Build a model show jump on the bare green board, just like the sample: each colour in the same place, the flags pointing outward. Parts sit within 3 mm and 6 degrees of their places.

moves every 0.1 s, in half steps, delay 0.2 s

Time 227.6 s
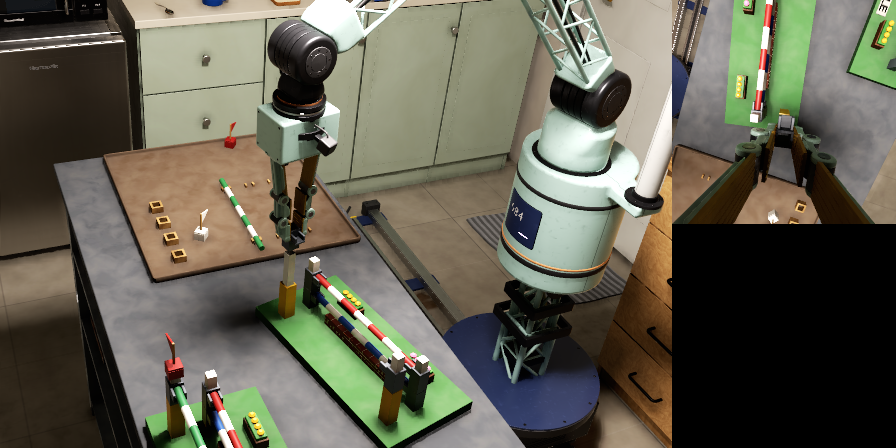C535 R493717561500600500420500440023e576583628

R500504500
R500508500
R499510498
R502510499
R502510499
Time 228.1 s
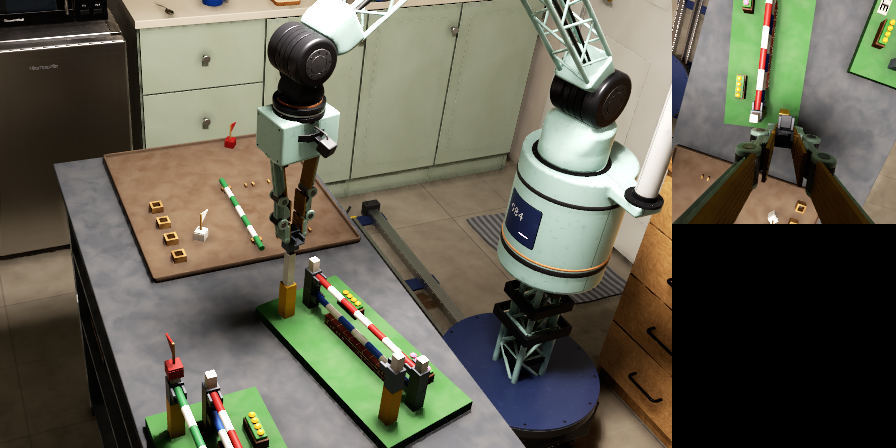C535 R493719561500600500420500440023e575583628

R500510500
R498508501
R500508500
R500508500
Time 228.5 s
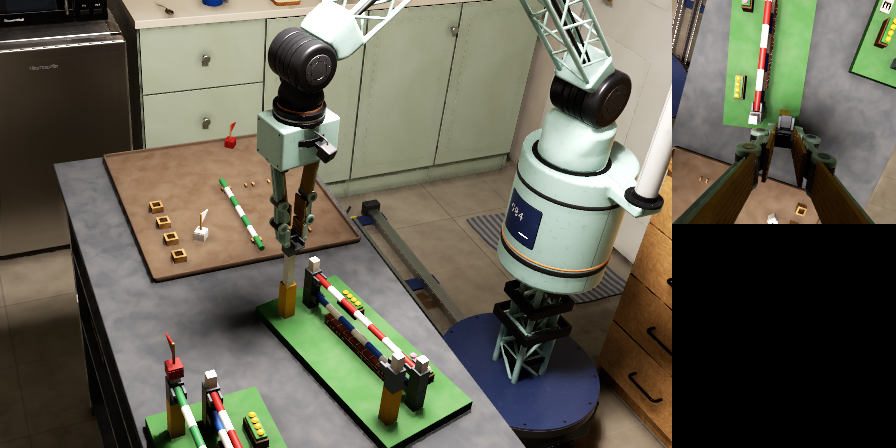C535 R493721561500600500420500440023e575584628

R500508500
R500506500
hold
hold
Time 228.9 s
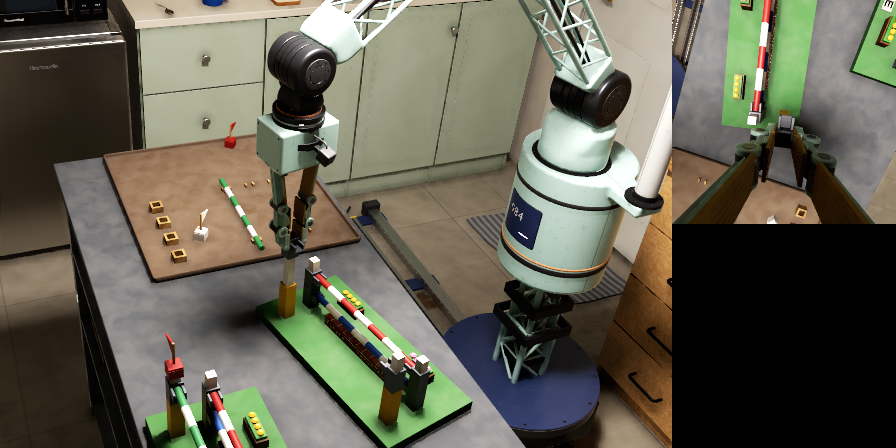C535 R493723561500600500420500440023e574584627

hold
R500514500
R500530500
R500548500
R500554500
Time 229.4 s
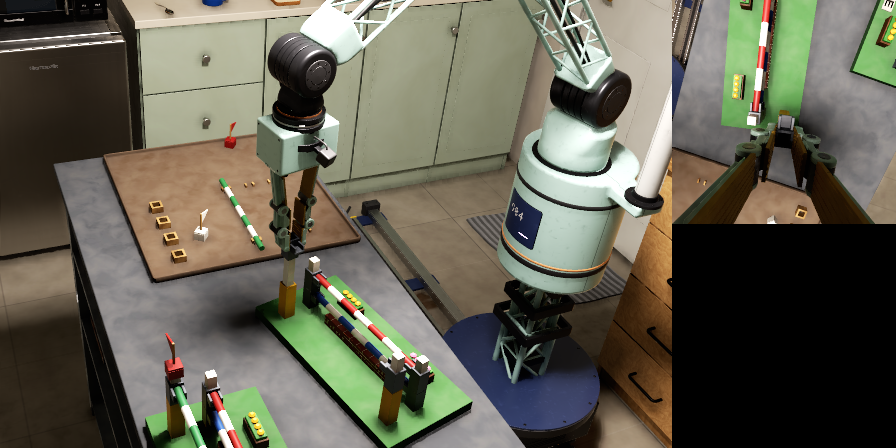C535 R493724561500600500420500440023e574585627

R500552500
R500542500
R500528500
R500520500499500503514
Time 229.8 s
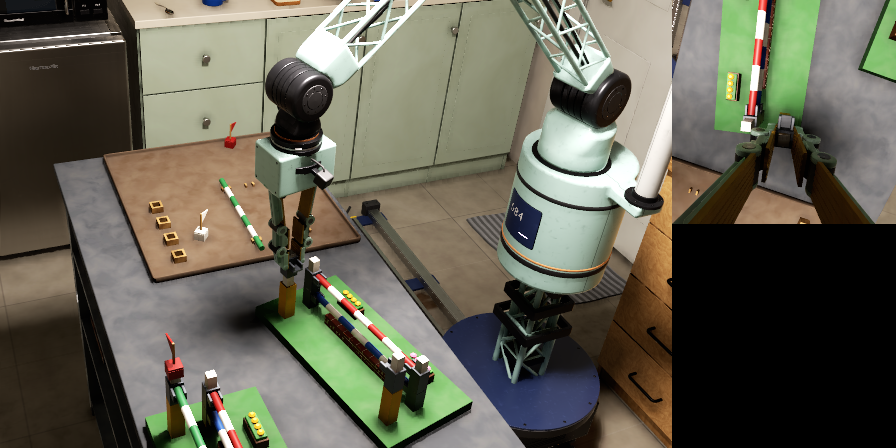C535 R493736561501600500420501440023e570590624

R500508500501500502510
R500500500500500500500
hold
hold
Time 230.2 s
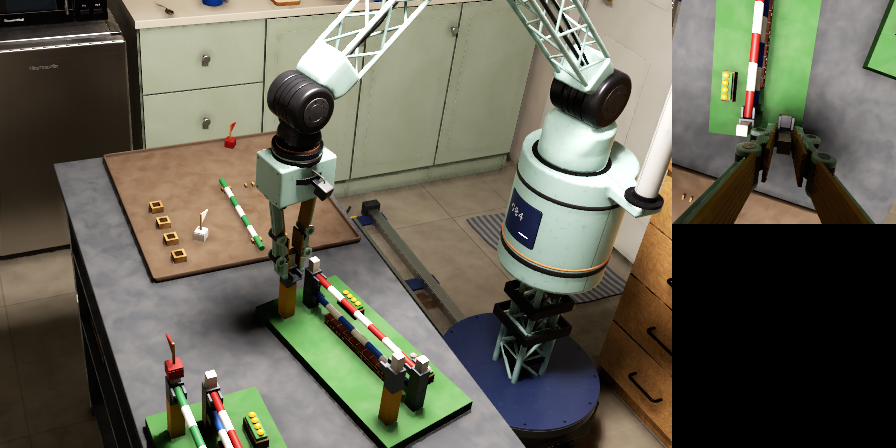C535 R493739561500600500420500440030e570591623

hold
hold
R500484500
R500464500
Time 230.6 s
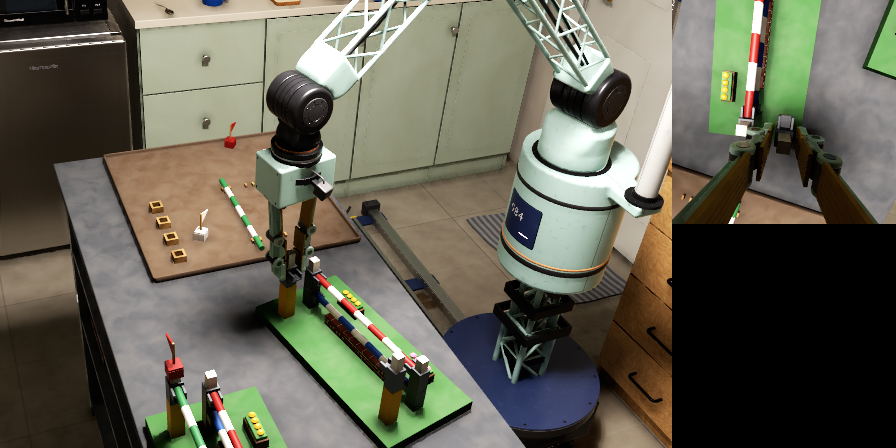C535 R493739561500600500420500440033e570591623

R500446500
R500438500500500500490
R501442502
R499450507
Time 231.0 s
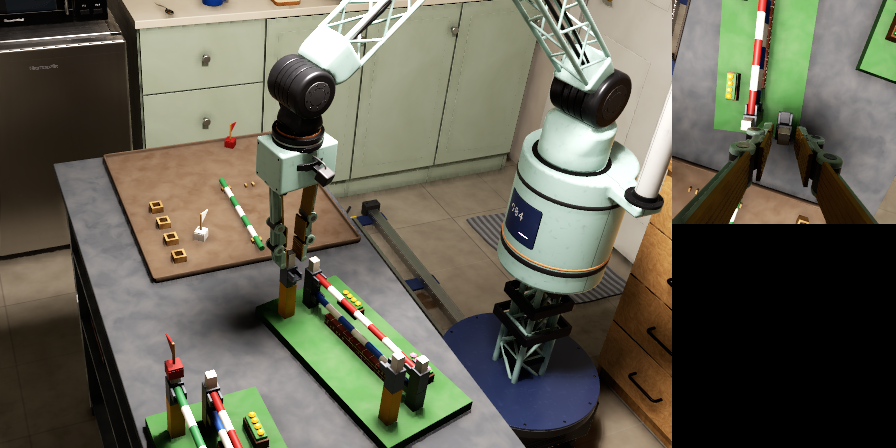C535 R493731561500600500420500440033e572588625

R490472523
R483488543
R477504565499504498500
R469520579500506500500
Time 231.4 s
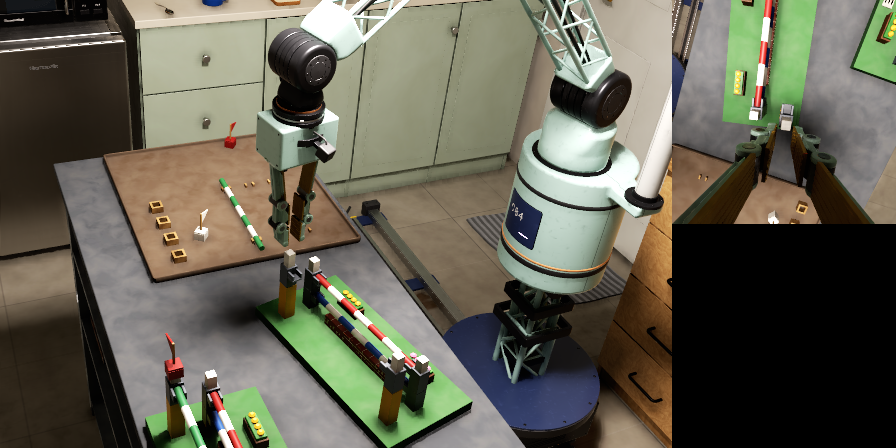C535 R491721566500600500420500440023e574583630

R467532589502506499500
R465538591502508499500
R466544593502508499500
R466546593503508501500
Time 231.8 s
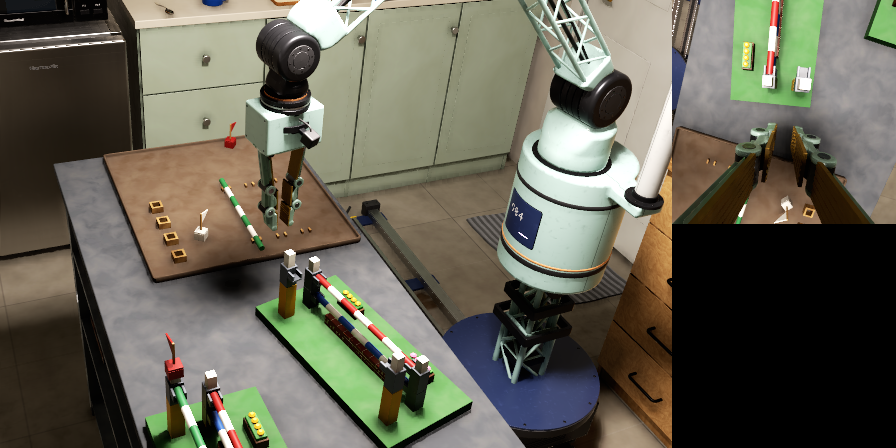C535 R485727582500600500418500443023e571582637

R467548589501508502500
R467548589501506502500
R467548591503506501500
R467550591503508501500
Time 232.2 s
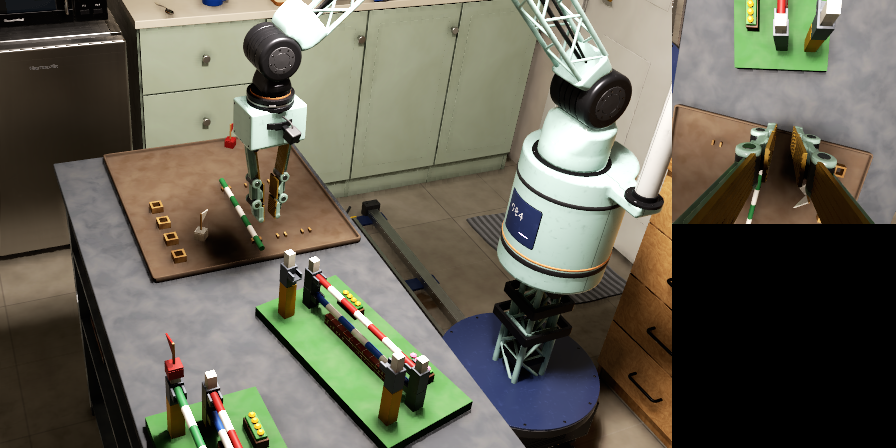C535 R477738605501600499414500449023e561584648

R467550589503508501500
R467550589503508501500
R468550586503506503500
R470546585501506504500
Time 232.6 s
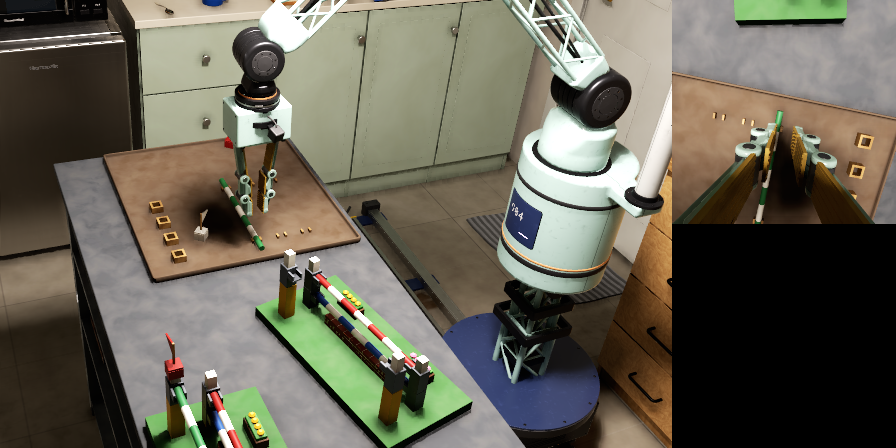C535 R471748622501600499412501453023e555587655

R473542578501506502500
R476538568503506501500
R480530553
R484524541
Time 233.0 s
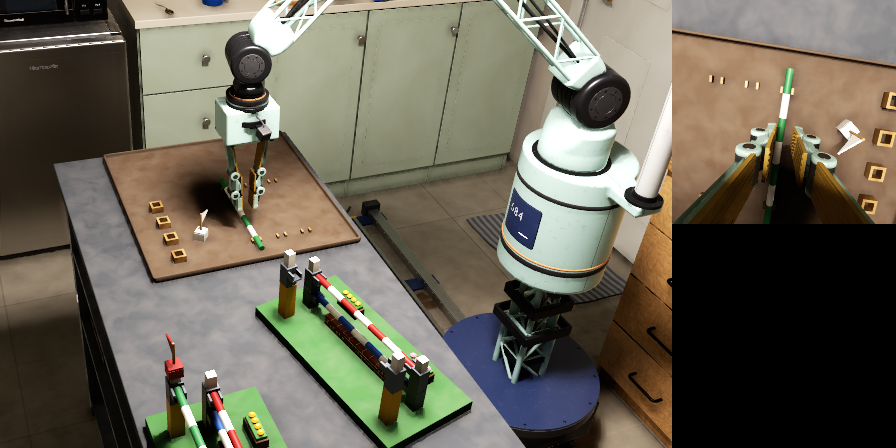C535 R464758640501600499410500457023e547592664

R488516529
R492508518
R497502508
hold
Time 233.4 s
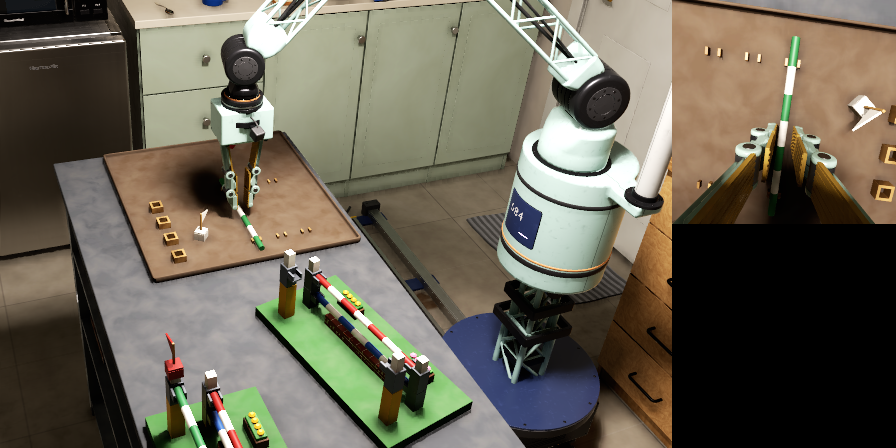C535 R461763649501600500409500458023e542596669

hold
hold
R502514499
R503528501
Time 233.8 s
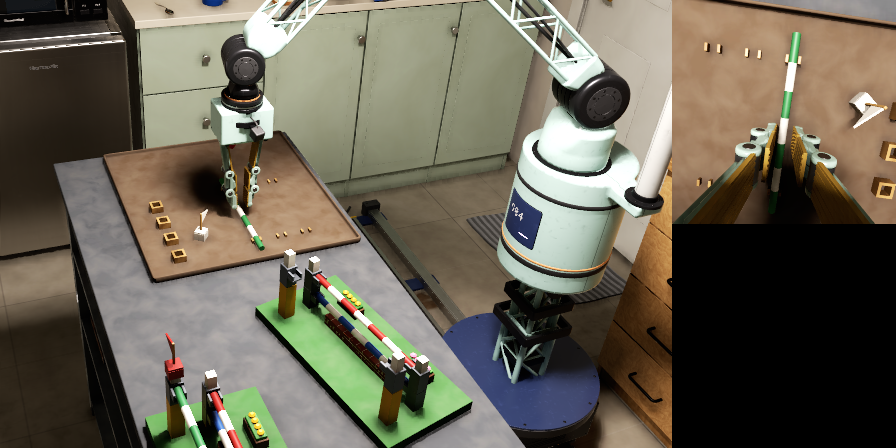C535 R461763649500600500409500458023e542595669

R503534501
R503526501
R500514500
R500504500
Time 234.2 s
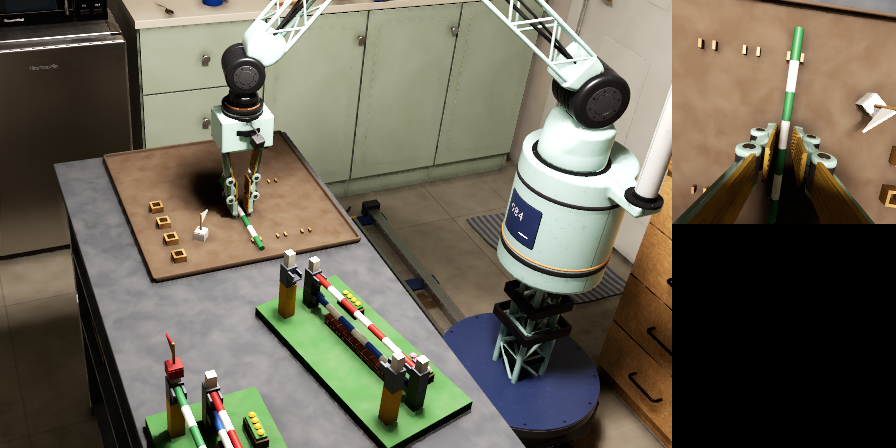C535 R461769649500600500409500458023e539599668

hold
R500500500500500500477
R500500500
hold
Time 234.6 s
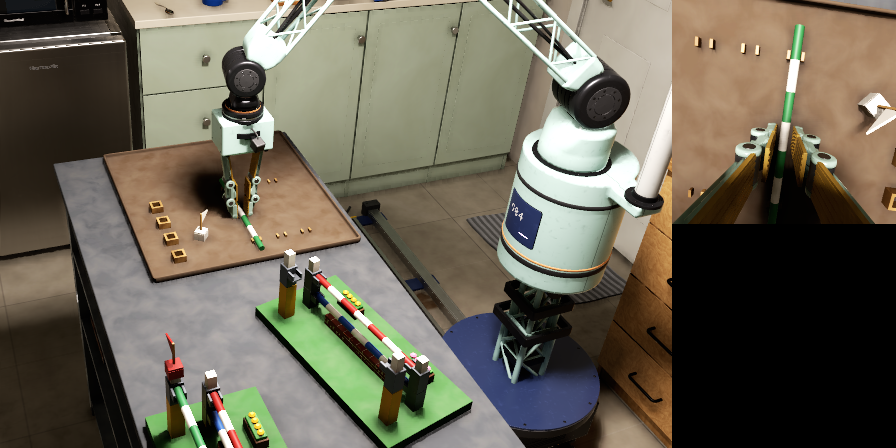C535 R461770649500600500409500458023e539599668

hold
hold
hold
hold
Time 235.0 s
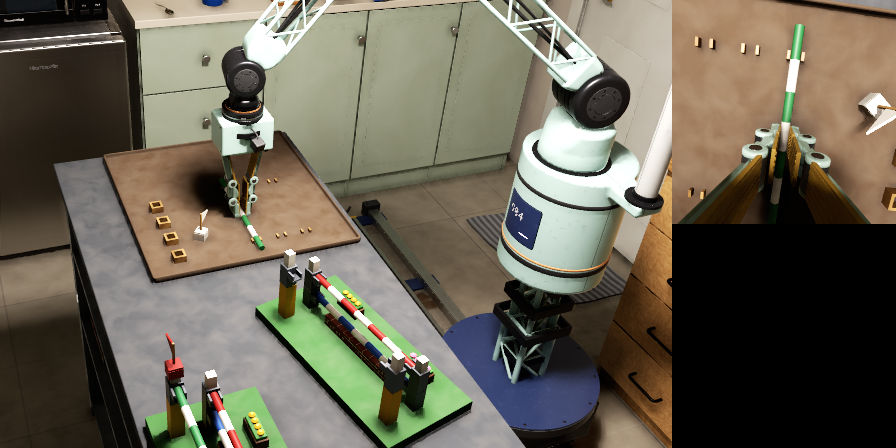C535 R461770649500600500409500458012e539599668

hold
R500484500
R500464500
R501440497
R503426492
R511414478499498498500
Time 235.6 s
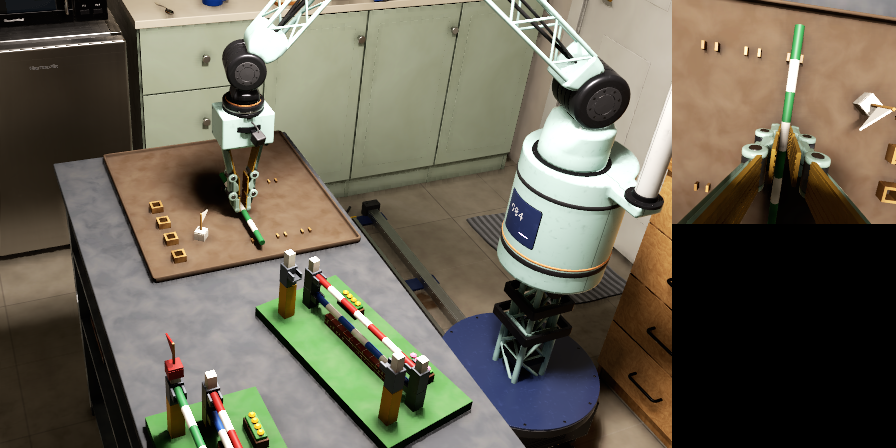C535 R461764649500600500409500458013e541597669

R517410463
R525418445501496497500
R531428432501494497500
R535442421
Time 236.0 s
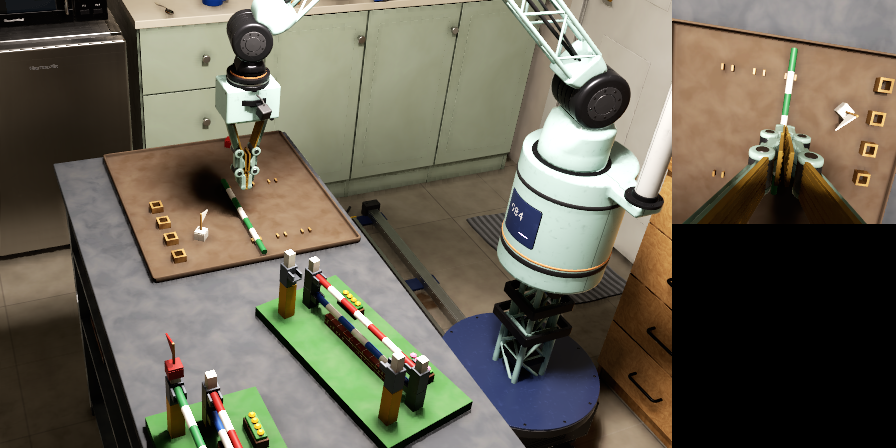C535 R465743641499600500410499456000e554584667

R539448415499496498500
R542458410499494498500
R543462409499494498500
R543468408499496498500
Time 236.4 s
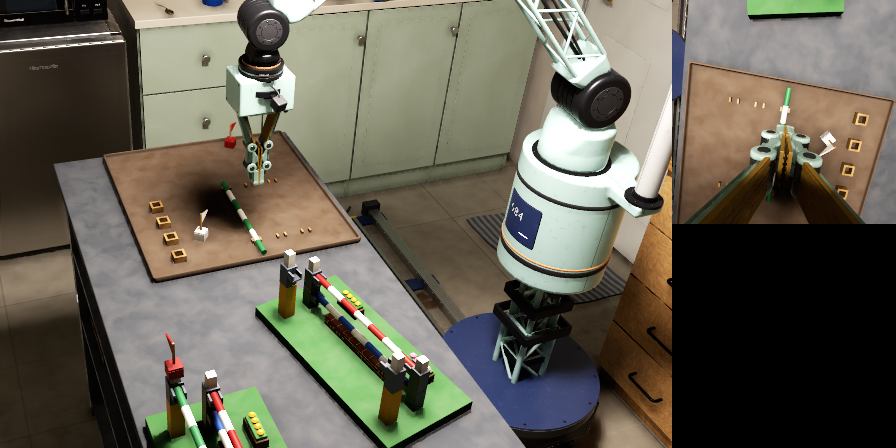C535 R472733626499600500411499454000e561579661

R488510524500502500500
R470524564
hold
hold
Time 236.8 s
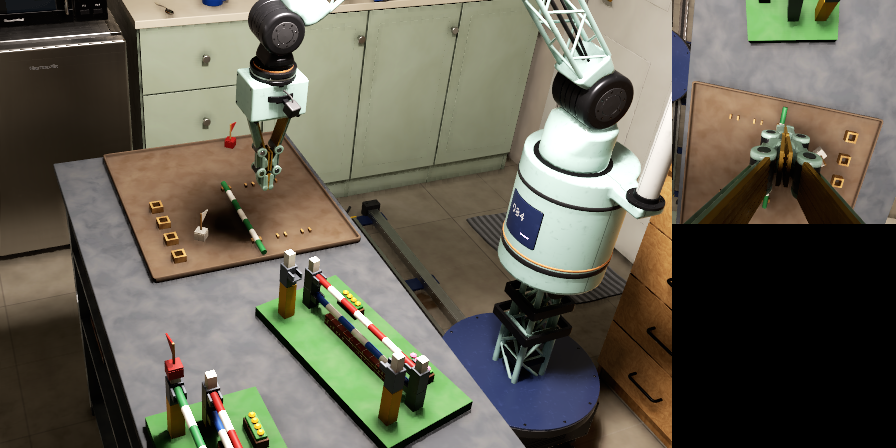C535 R475730620498600503412499453000e566577655

hold
R493512514
R490516523500500500523
R483526537
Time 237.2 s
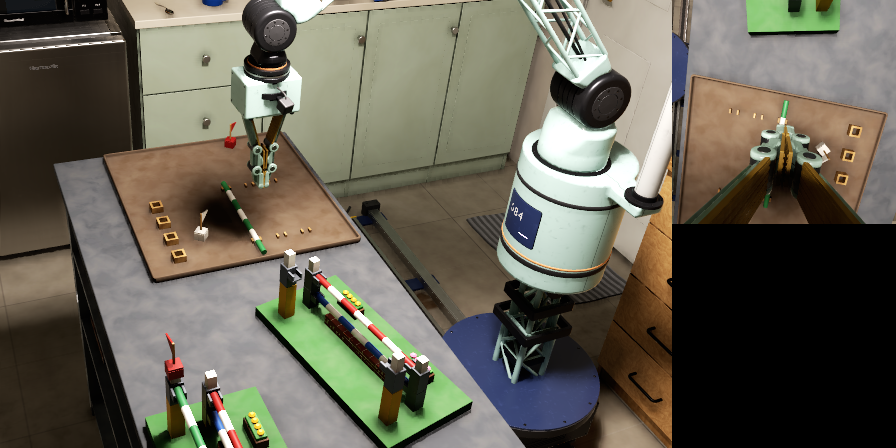C535 R474731621499600501412499453000e564578658

R478534548500502500500
R472542559500504500500
R468548565500504500500
R471556561500504500500
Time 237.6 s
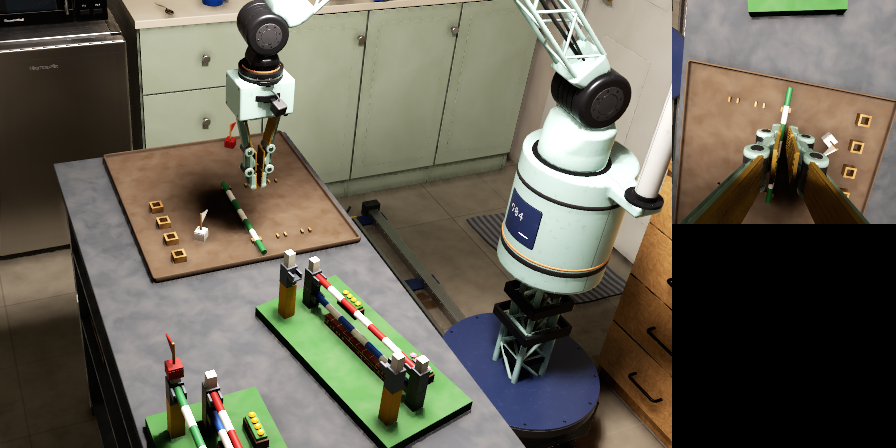C535 R470737630499600500411500454017e560580661

R474560553501504502500
R479558539501504504500
R487554527
R493546514501502502500
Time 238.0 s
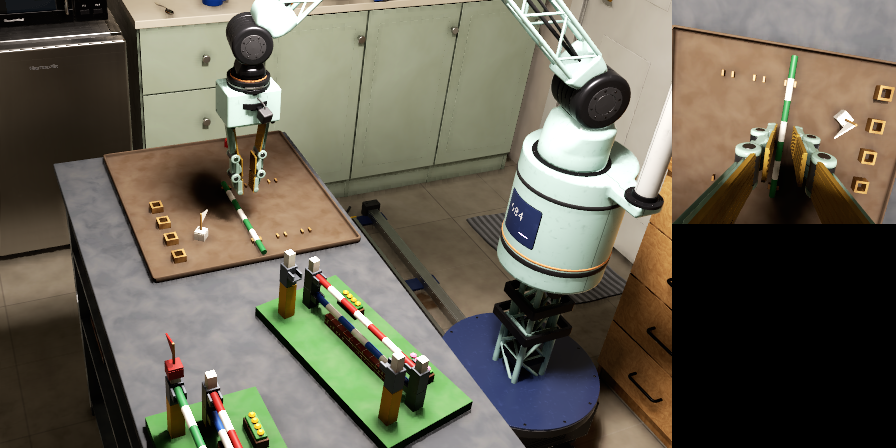C535 R464750643500600500410500457023e551587667

R497538508501502502500
R499526503
R501516502
hold
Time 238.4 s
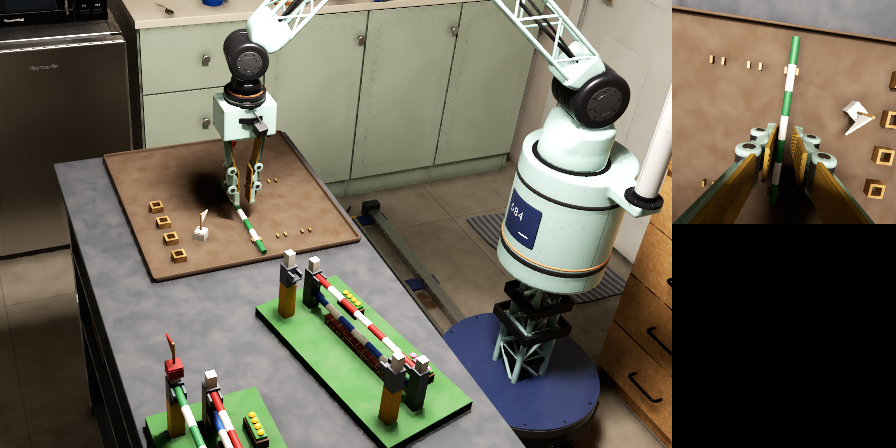C535 R463759646500600500409500458023e545592668

R500502500
hold
hold
R502512499
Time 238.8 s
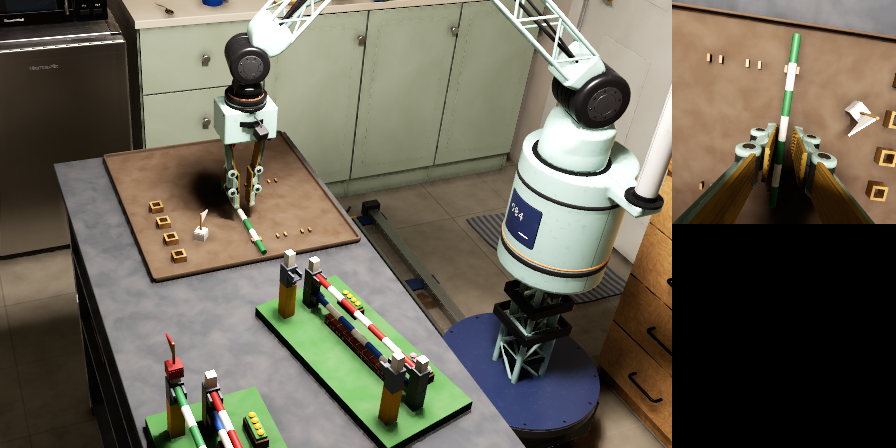C535 R462761646499600500409499458023e544593667

R502524499
R500534500
R500534500
R500528500
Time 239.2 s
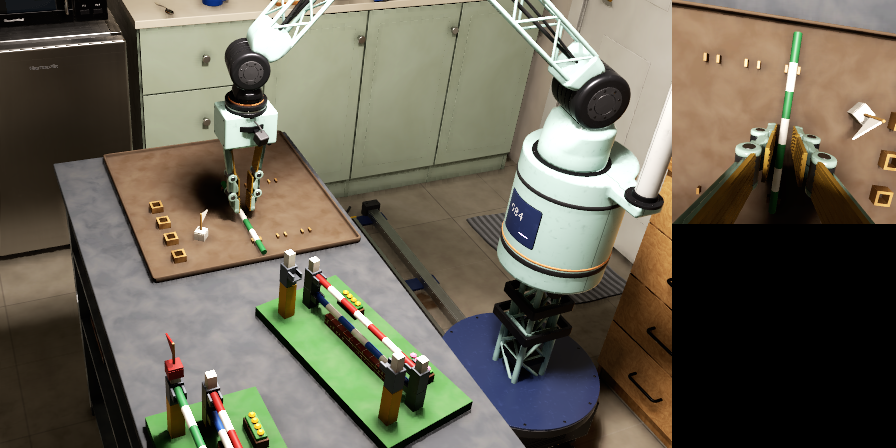C535 R463765646500600501409500458023e542596667

R500522500
R500510500
hold
hold
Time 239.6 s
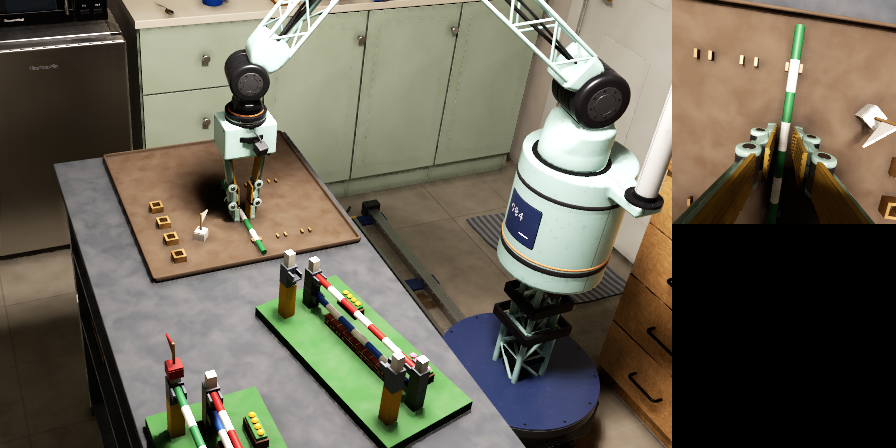C535 R463770646500600500409500458023e540598666

R500500500500500500477
hold
hold
hold
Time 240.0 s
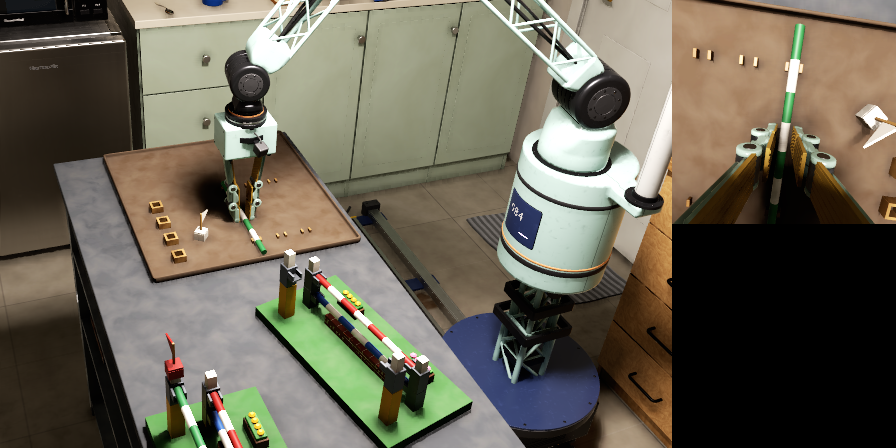C535 R463770646499600500409500458017e540598666

hold
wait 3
R500484500
R500464500
R502442499
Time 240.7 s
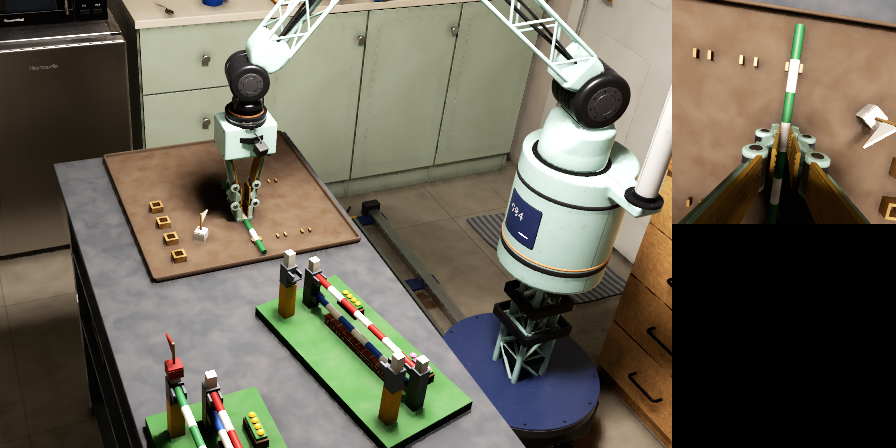C535 R463770646499600500409500458012e541598666

R502430495
R510416481
R518412465499498498500
R526418447502496499500
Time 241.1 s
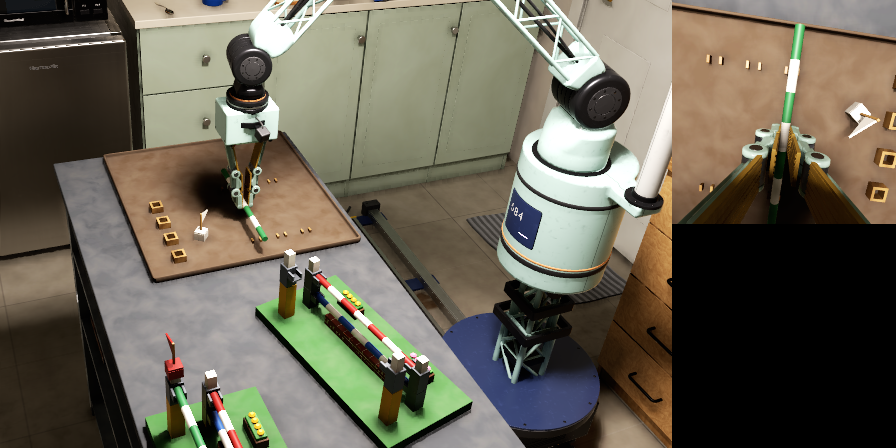C535 R463759645498600500409499458012e546592667

R532428434501494497500
R536440423501494497500
R538448418
R540456413499496498500
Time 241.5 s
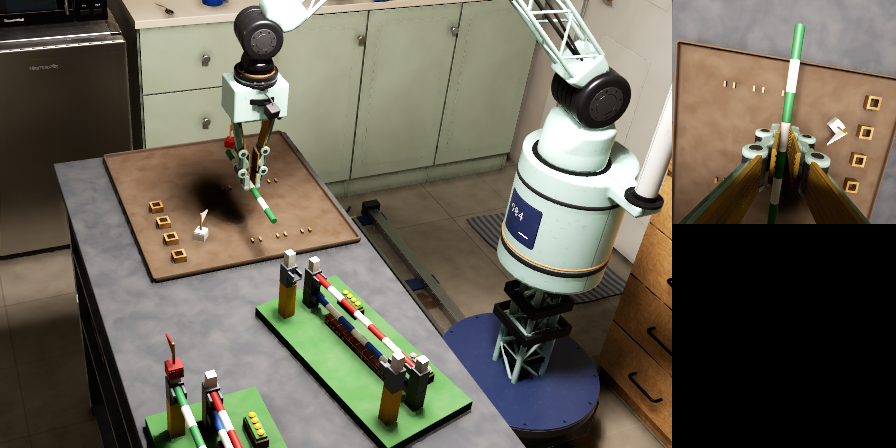C535 R468740635498600501410498456012e557582664

R542462412499494498500
R543468409499494496500
R543472408499494496500
R543476408497494499500
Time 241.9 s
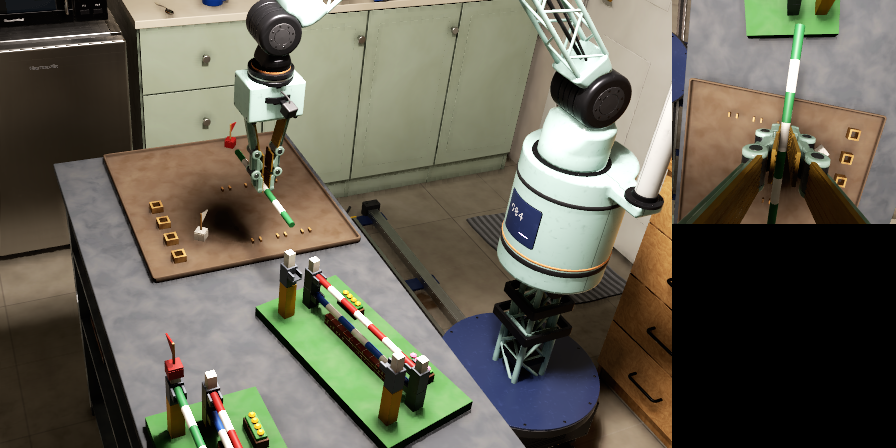C535 R477730616498600501412499452012e566577655

R545478407497494499500
R545480407
R544484405497496499500
R545486407499494498500
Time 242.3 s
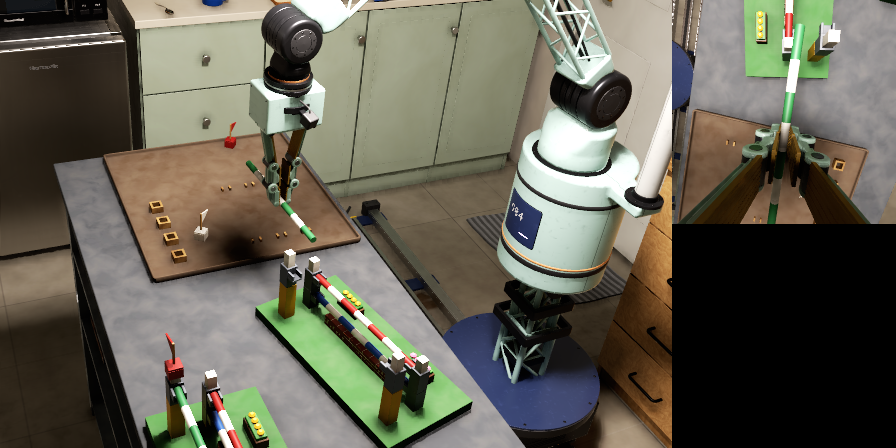C535 R488723593498600502414499448012e575576643

R545484407497494499500
R544486405497494499500
R545486407
R544490405497496499500
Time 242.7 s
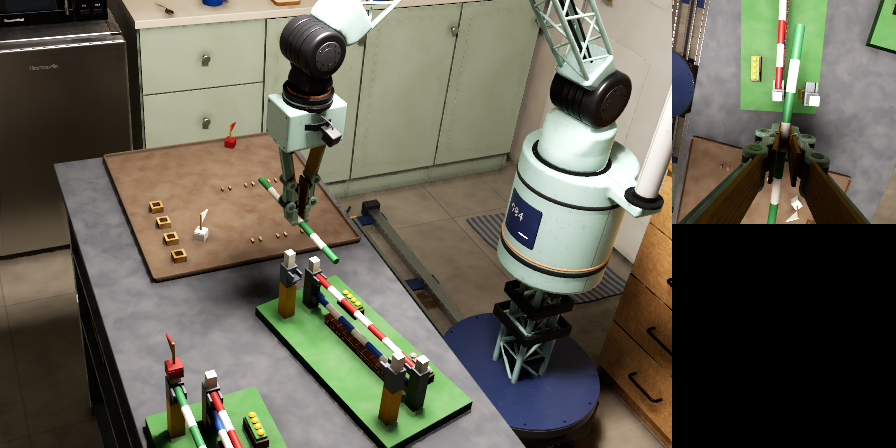C535 R496720575498600502416499445012e579577635

R545492407497494499500
R545494407497494499500
R543496409497494499500
R537502416497496499500
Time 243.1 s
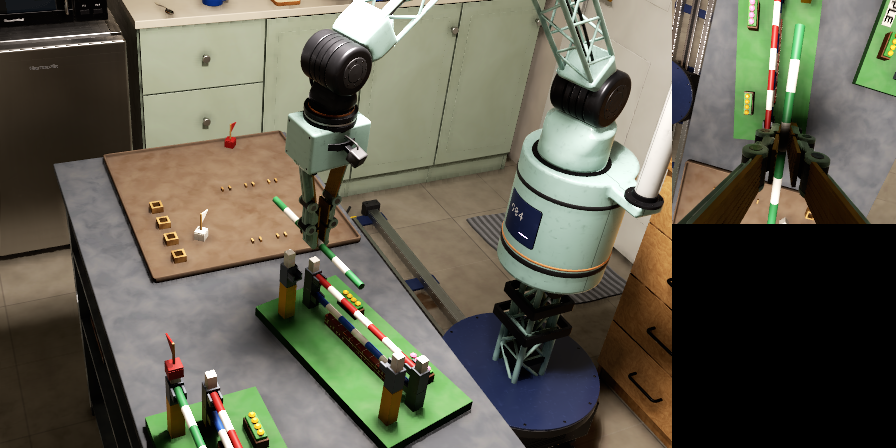C535 R507718551498600502419499442012e585581622

R533508426
R526516442497498499500
R522520457
R510534477
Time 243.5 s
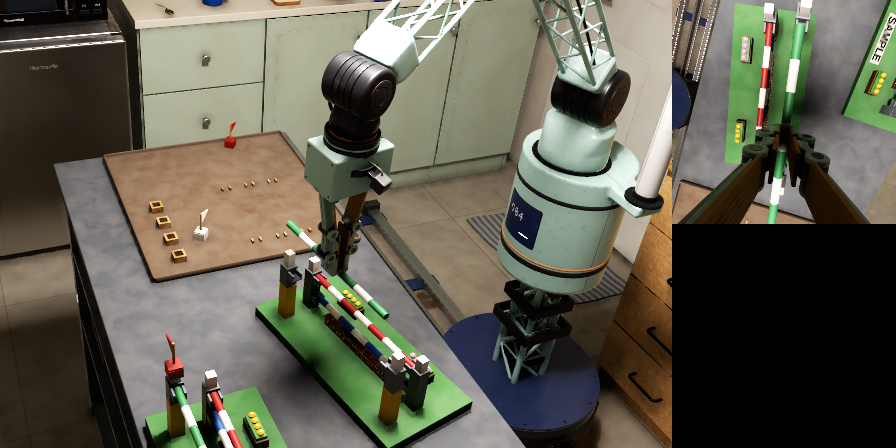C535 R514718535498600502420500440012e587585614

R503542490
R499544498
R501542502
R501534502
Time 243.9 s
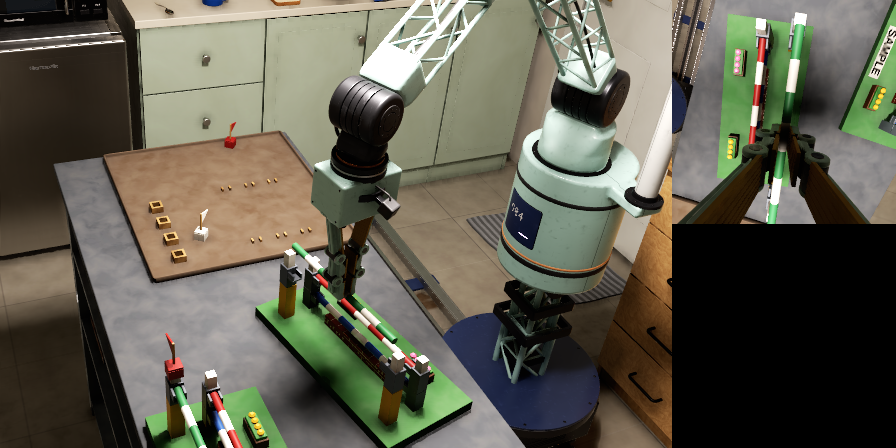C535 R517726529499600502420500439012e586589608

R500522500
R500508500
hold
hold
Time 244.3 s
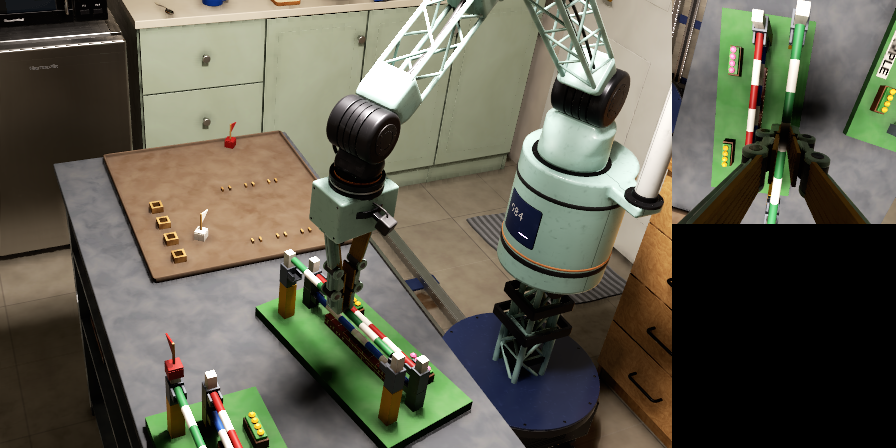C535 R517732529499600501420500439012e585591607

hold
hold
R500504500
R500510500
R502512499
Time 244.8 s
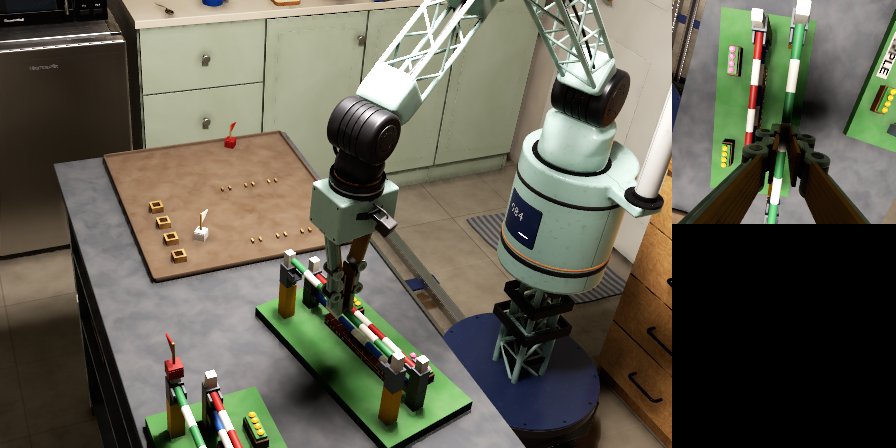C535 R517733529498600501420499439012e585591607

R502510499
R500508500
R498510501
R500508500
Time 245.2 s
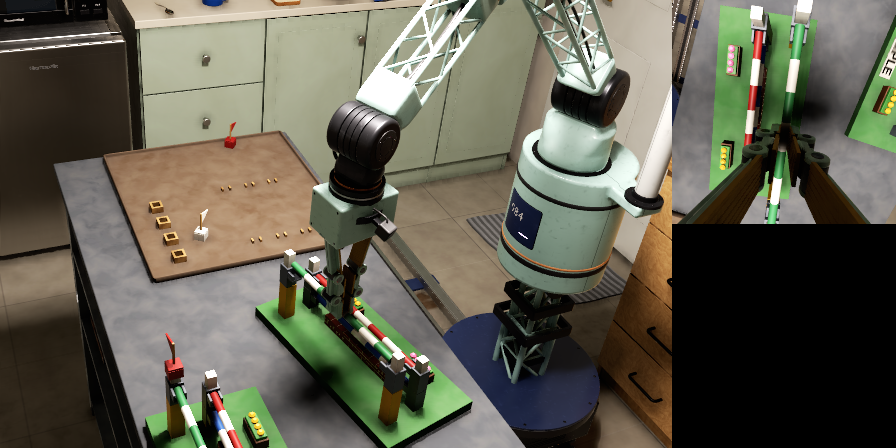C535 R518735529499600501420500439012e585592607

R499508498
R499508498
R500510500
R501508502
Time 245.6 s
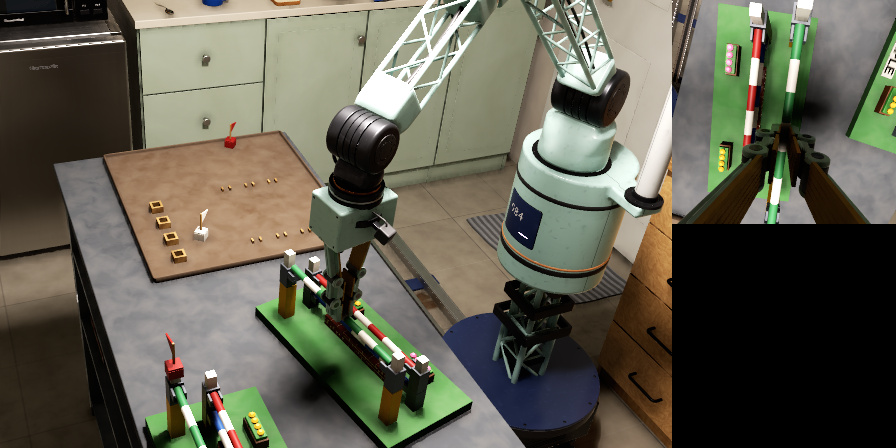C535 R517737529499600501420499439012e584593606

R500508500
hold
R500502500
hold
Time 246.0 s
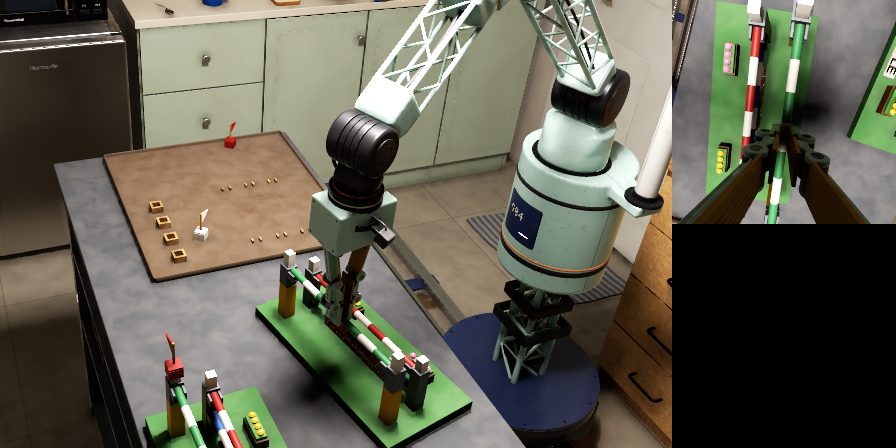C535 R517739529498600501420499439012e584593606

hold
R500500500500500500514
R500500500500500500510
hold
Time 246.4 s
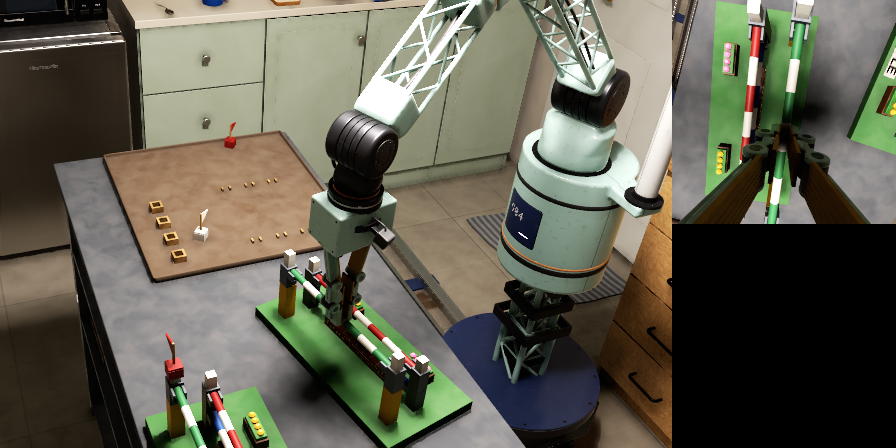C535 R517739529499600501420499439012e584593606

hold
hold
R500486500
R500468500
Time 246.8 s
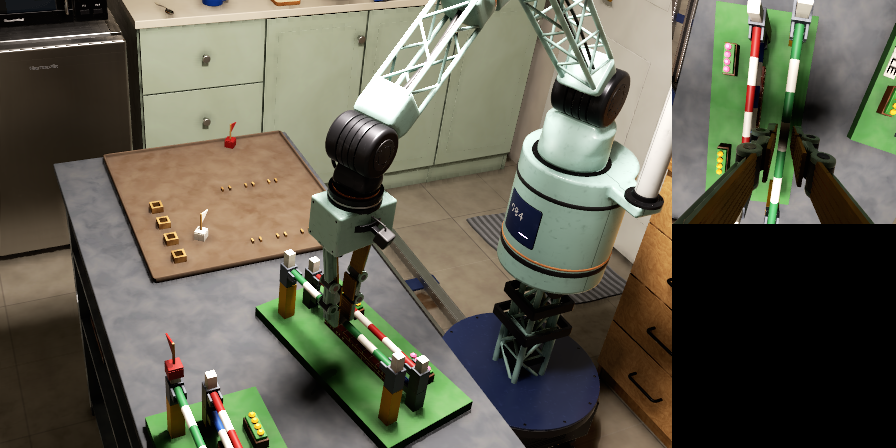C535 R517739529499600501420499439022e584593606

R498450505
R491440510500502500516
R477442529500506500500
R463452547502510499500
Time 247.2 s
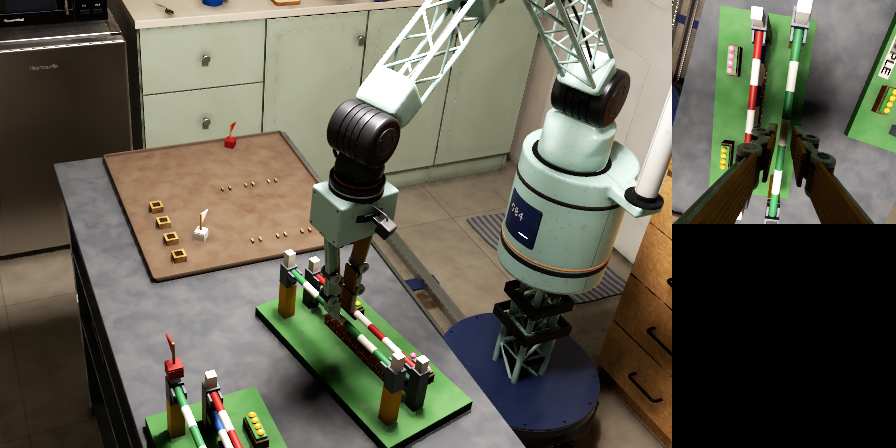C535 R517733529498600501420499439022e585591608

R447464566501516497500
R438474577499522498500
R434486582500522500500
R432496583502522499500
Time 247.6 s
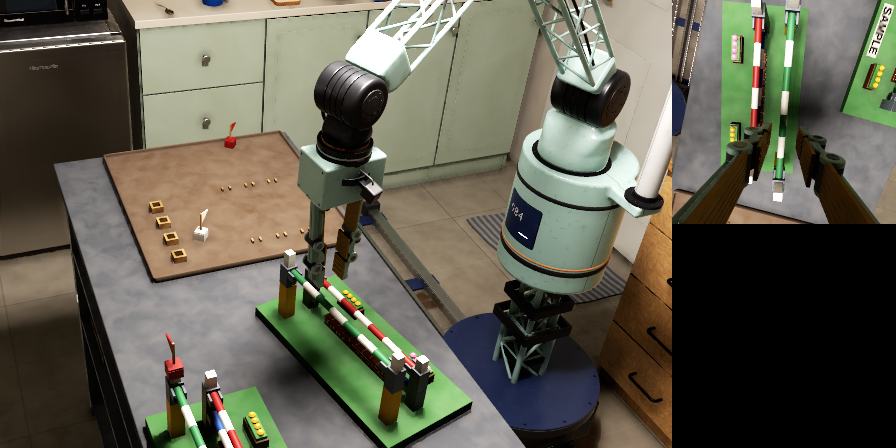C535 R510721539499600501416499446038e584585616

R432500583503524501500
R432502583501524502500
R435506584501522502500
R432510583501522502500
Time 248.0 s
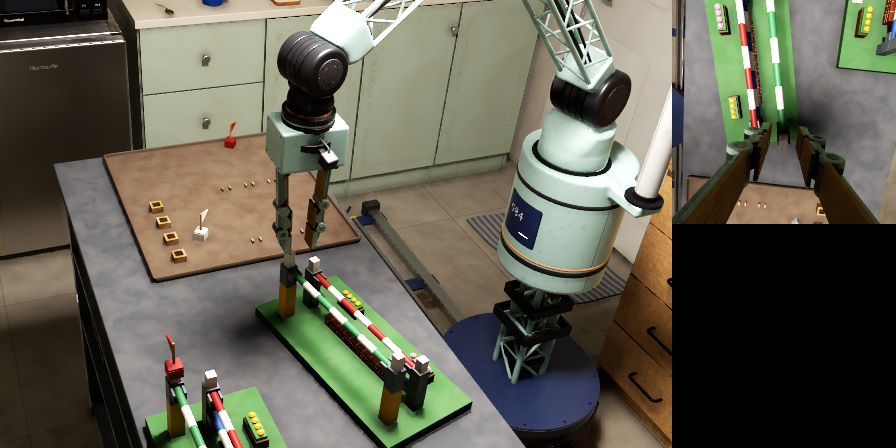C535 R493720560499600500407499464038e575583629

R434512582503522501500
R434512582503522501500
R434514582501524502500
R434518582501524502500
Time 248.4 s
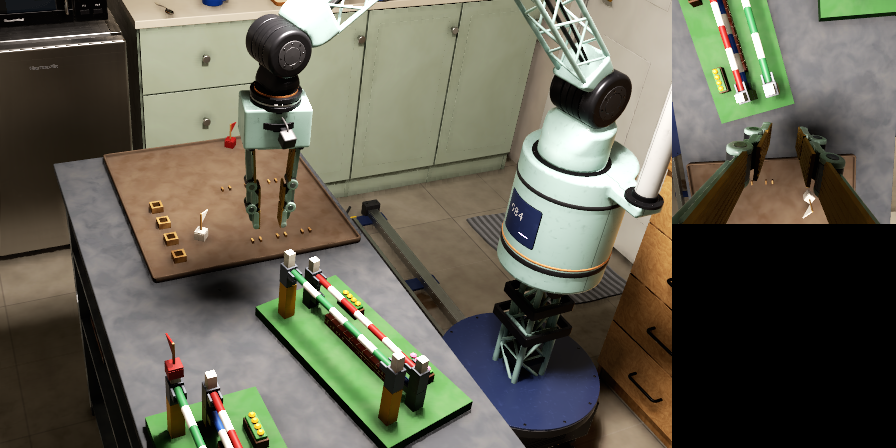C535 R480722576500600500402500478038e568584635

R434522582501522502500
R433524581503522501500
R435526580503522503500
R437532579501522504500
